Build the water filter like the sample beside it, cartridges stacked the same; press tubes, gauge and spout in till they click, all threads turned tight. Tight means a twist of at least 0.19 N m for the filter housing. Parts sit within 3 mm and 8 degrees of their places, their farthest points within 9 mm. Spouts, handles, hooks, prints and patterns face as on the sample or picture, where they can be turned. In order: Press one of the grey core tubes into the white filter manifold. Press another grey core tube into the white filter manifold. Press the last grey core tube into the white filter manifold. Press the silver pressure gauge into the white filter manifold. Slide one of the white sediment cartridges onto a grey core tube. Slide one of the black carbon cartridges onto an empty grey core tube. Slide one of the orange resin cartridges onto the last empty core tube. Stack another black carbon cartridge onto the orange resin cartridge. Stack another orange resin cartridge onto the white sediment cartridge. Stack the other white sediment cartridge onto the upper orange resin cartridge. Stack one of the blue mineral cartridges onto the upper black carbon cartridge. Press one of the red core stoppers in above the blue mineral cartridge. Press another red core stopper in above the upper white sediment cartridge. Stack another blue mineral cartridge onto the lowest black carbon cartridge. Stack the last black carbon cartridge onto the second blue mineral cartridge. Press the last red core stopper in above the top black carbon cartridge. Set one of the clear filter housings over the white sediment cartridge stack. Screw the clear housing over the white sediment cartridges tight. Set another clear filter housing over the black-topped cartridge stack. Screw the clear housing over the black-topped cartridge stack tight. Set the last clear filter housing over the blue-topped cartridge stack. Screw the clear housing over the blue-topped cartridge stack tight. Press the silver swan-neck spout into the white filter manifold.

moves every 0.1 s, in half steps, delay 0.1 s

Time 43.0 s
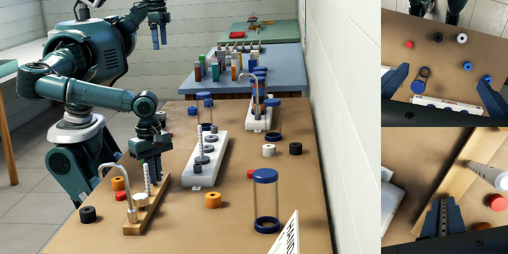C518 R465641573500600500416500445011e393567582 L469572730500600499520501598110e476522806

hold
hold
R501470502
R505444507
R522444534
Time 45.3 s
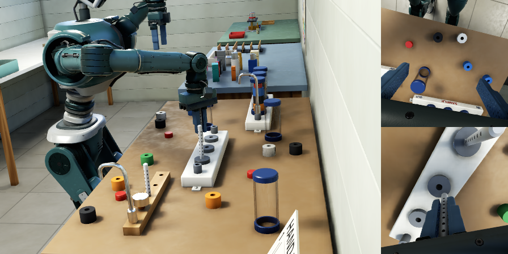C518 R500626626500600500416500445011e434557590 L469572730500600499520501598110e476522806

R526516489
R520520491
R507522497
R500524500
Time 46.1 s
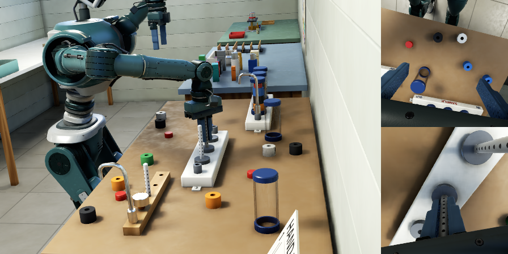C518 R503633624501600500416501445011e438560592 L469572731501600499520501598110e476522806

hold
hold
hold
R500514500
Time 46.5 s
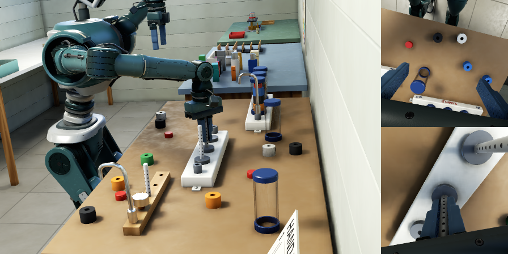C518 R503633624500600499416500445011e438560592 L469572731501600499520501598110e476522806

R500502500
R500500500
hold
hold
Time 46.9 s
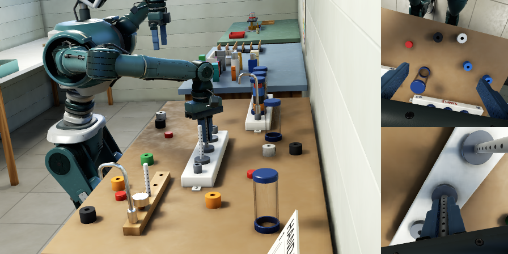C518 R503633624500600499416500445011e438560592 L469572730500600499520501598110e476522806

hold
R500500500502500499518
hold
hold
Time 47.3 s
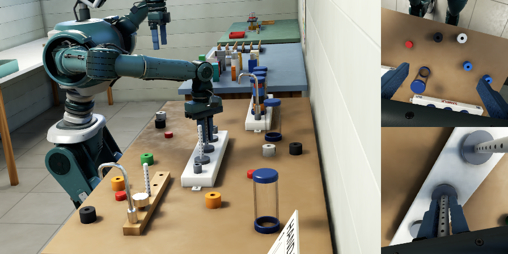C518 R503633624500600500416500445026e438560592 L469572730500600499520501598110e476522806

R500500500500500500500
hold
hold
R510486478500496500500
R523470453500492500500
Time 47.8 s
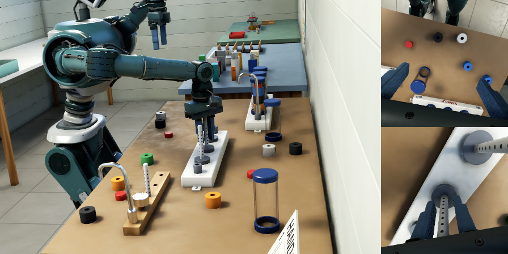C518 R504632622500600500417500444029e437560592 L469572730500600499520501598110e476522806

R532458434500490500503
R536452423500486500504
R531450412499484498500e503484503
R521454408499484498500e498482501
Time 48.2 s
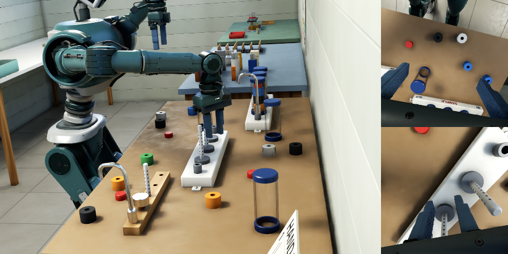C518 R511622606500600501423500436033e437557592 L469572730500600499520501598110e476522806

R501464403497484499500
R482474399498484501503
R465488402498484501500
R455494406499486498500
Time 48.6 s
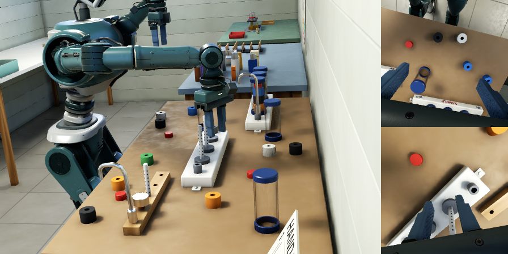C518 R506616582500600500432500427036e433557590 L469572730500600499520501598110e476522806

R447498410499486498500
R441500410498486501503
R433502418498484501500
R425502428500484500500
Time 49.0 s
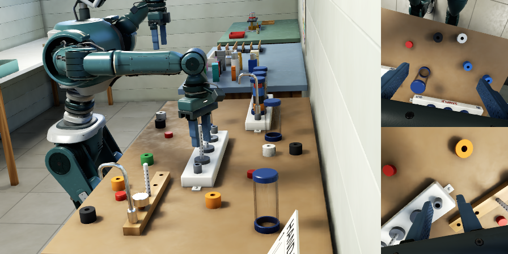C518 R495616565500600500439500420039e422559585 L469572730500600499520501598110e476522806

R412502443500484500500
R406500460498484501500
R398500477498484501500
R400502491500486500503
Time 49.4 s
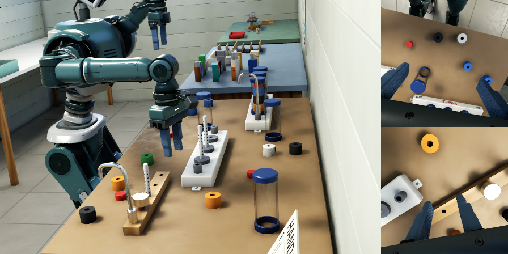C518 R474616556500600500450500414039e404562582 L469572730500600499520501598110e476522806

R419502499500490500500
R445502500500492500500
R471500499
hold
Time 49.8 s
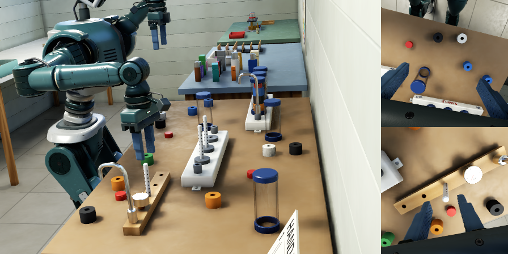C518 R461616556501600499455500411042e390565582 L469572730500600499520501598110e476522806

hold
hold
hold
hold
R500526500500500500496
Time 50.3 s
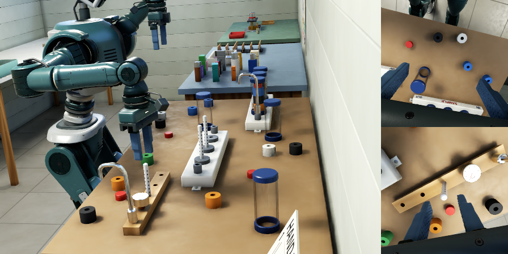C518 R461616556500600500455500411042e391565582 L469572730500600499520501598110e476522806

R501552502500500500489
R501570502
R502576499500500500495
R500574500
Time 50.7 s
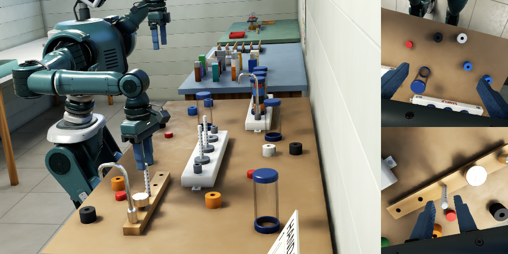C518 R461630556500600500455500411026e391566582 L469572730500600499520501598110e476522806

R500566500
R500548500
R500534500
R500518500
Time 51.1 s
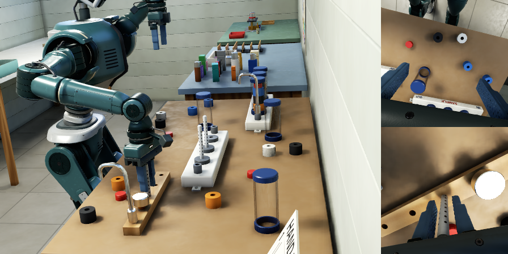C518 R461641556500600500455500411026e393567582 L469572730500600499520501598110e476522806

hold
hold
R500498500500500500474
hold
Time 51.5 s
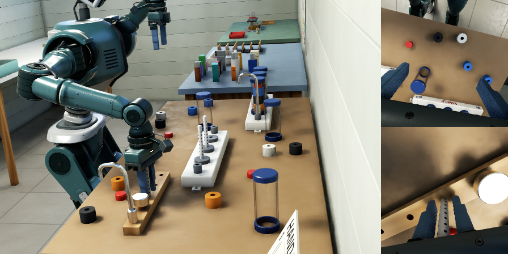C518 R461642556500600500455500411025e393567582 L469572730500600499520501598110e476522806

hold
hold
hold
hold
R500468500
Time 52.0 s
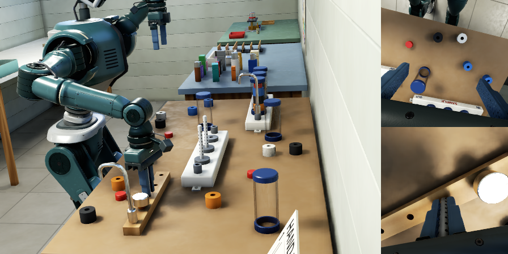C518 R461642556500600500455500411011e393567582 L469572730500600499520501598110e476522806

R503440507
R517438538
R534452572
R542464591501500502500
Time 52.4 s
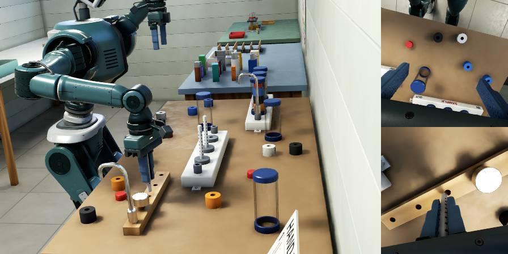C518 R465630564501600499455500411011e392566582 L469572730500600499520501598110e476522806

R543474597
R544476601e537482499 Le499500498
R544478601
R546478600
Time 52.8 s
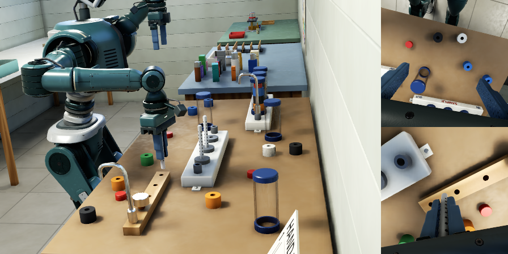C518 R474625583500600499455499411011e400563581 L469572730500600499520501598110e476522806

R543486599
R546490600
R546496600
R546502600e578482518
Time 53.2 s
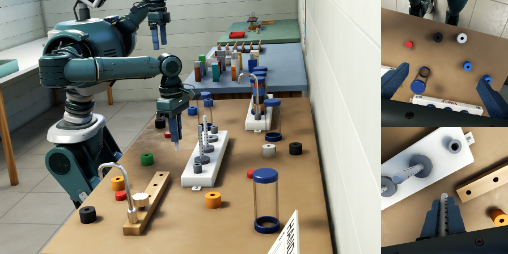C518 R484622605500600499455499411011e415560583 L469572730500600499520501598110e476522806

R546508600e580482524
R546510600e584484531
R546512600
R546512600
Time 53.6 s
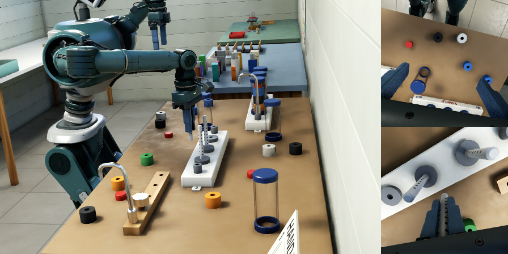C518 R494623627500600499455499411011e433556590 L469572730500600499520501598110e476522806

R544514596
R536510578
R526508554
R515504528
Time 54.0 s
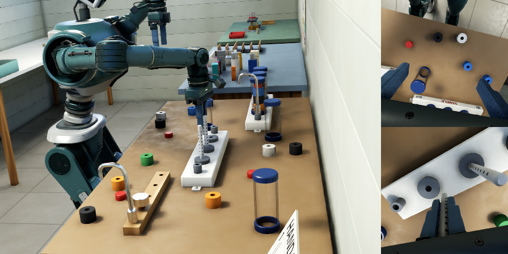C518 R503626645500600499455500411011e447556599 L469572730500600499520501598110e476522806

hold
hold
hold
hold
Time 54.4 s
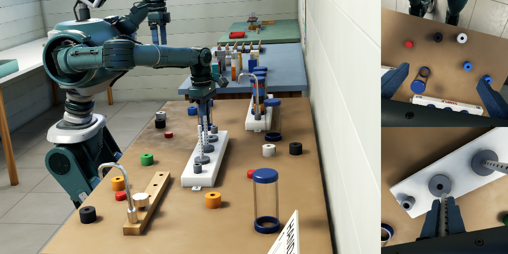C518 R504627647501600500455500411011e448557599 L469572730500600499520501598110e476522806

R513506501
R526514500
R522520499
R507522501500500500500
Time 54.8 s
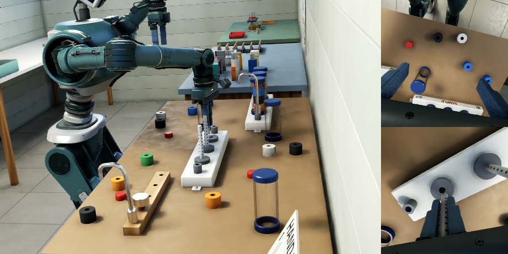C518 R508629647500600500455500411011e451558601 L469572730500600499520501598110e476522806

R500524500
R500526500e503502503
R500528500e503504503
R500526500
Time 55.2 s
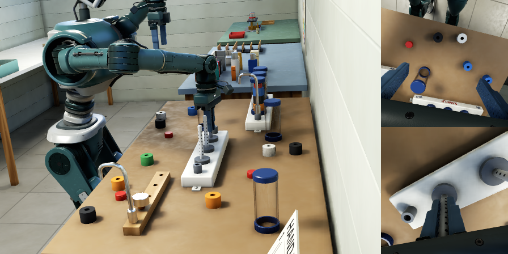C518 R508633647501600500455500411011e451559602 L469572730500600499520501598110e476522806

R500528500
hold
hold
R498514501
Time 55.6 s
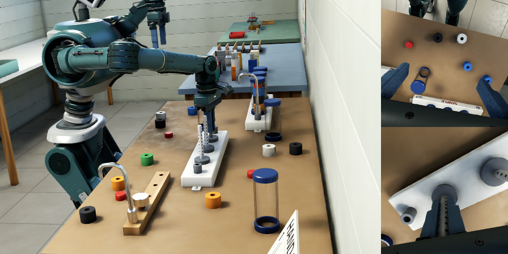C518 R508633647501600499455500411011e452559602 L468572731501600499520501598110e476522806

R498502501
R498498501
hold
hold
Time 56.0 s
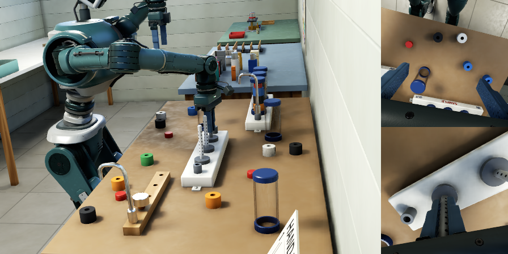C518 R508633647501600499455500411011e451559602 L469572730500600499520501598110e476522806

R500498500
R500498500503500501518
hold
R500500500
hold
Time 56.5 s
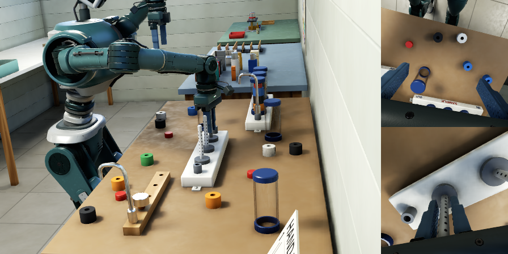C518 R508633647500600500455500411029e451559602 L469572730500600499520501598110e476522806

hold
hold
R477484493500494500500
R454466485498486501505
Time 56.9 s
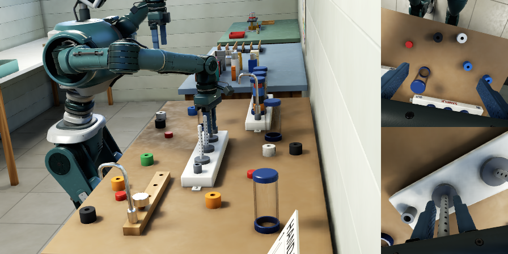C518 R505631646500600500458500409030e450558600 L469572730500600499520501598110e476522806

R436448478500480500500
R425440474500476500504
R420438472500474500500
R418438468500472500503
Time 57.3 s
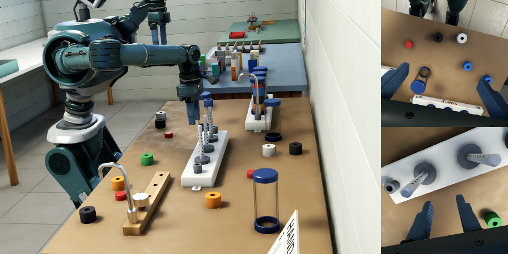C518 R491619642501600500472500404038e436554591 L469572730500600499520501598110e476522806

R419444459499472503500
R421452450499472503503
R429462433500472500500
R437474421501472502504
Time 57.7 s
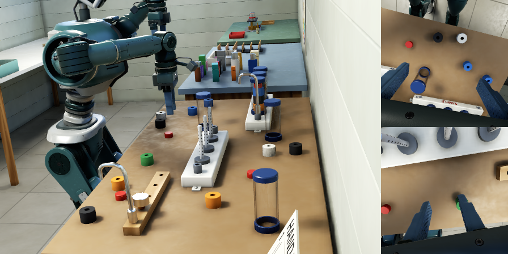C518 R475609631501600500493500400044e415555584 L469572730500600499520501598110e476522806

R444486411499472503500
R453496407498472501503
R456500404500474500500
R456500404500474500503
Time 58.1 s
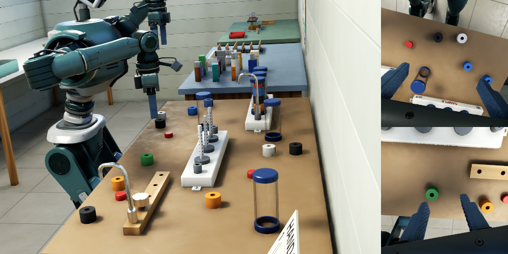C518 R463607611501600501513500401051e395563582 L469572730500600499520501598110e476522806

R457500401498474501500
R457500403498474501503
R457502403498474501500
R459504402497472499503e455524513
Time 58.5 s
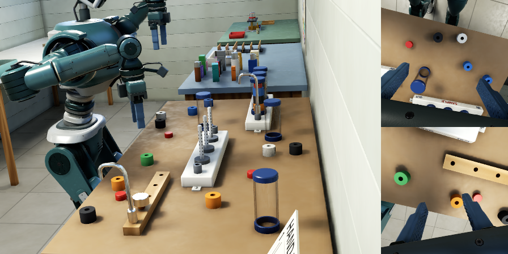C518 R452607587500600500534500406060e381568584 L469572730500600499520501598110e476522806

R467510401497472499500e472522510
R480518400498472501504
R493530400498472501500
R506542404498472501503
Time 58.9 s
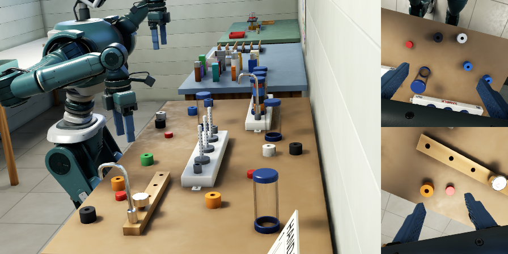C518 R448611568500600501551501414064e377571585 L469572730500600499520501598110e476522806

R521548408497472499500
R531554412497472499503
R535556417497474499500
R535556421497476499500
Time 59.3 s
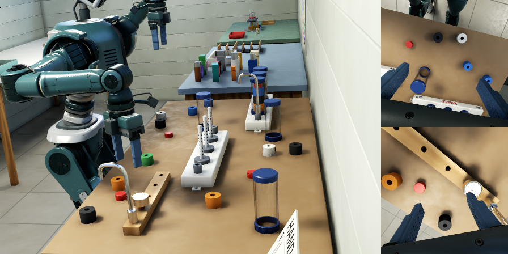C518 R454623547500600501569501427070e386567582 L469572730500600499520501598110e476522806

R529544437497480499500
R522530455497486499500
R514516477497492499500
hold
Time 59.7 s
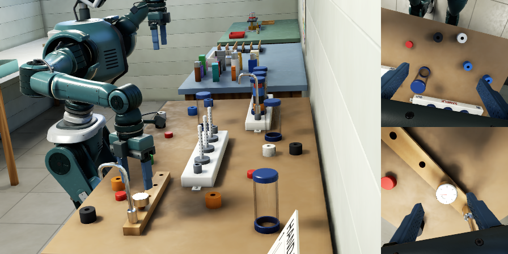C518 R457629539500600500575500434070e396565581 L469572730500600499520501598110e476522806

hold
R503500501
R503504501500500500492
R503518501500498500500
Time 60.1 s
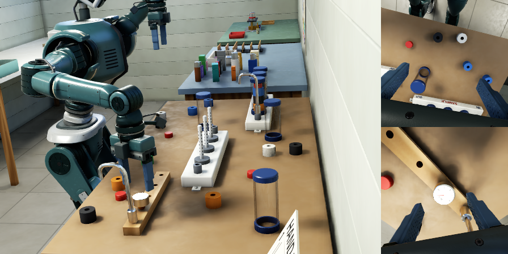C518 R457630539500600500575500434063e396565581 L469572730500600499520501598110e476522806

R503534503500496500488
R503542503500496500500
R500538500
R500532500
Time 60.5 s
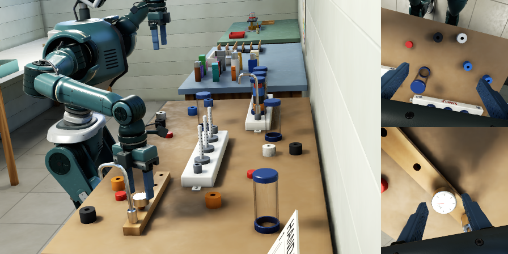C518 R458637539500600500577500436055e398566581 L469572730500600499520501598110e476522806

R500524500
R500514500
hold
hold
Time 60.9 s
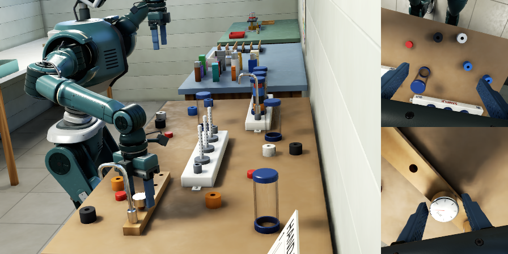C518 R458641539500600500577500436055e399566581 L469572730500600499520501598110e476522806

R500498500500500500460
R500500500500500500460
R500500500500500500460
R500500500500500500460
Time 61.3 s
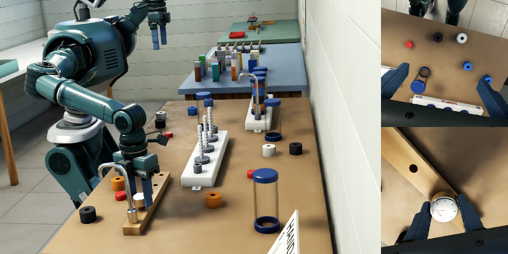C518 R458641539500600500577500436040e399566581 L469572730500600499520501598110e476522806

R500500500500500500490
R500500500500500500490
R500500500500500500490
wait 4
R500470500
R502442505
R513436536
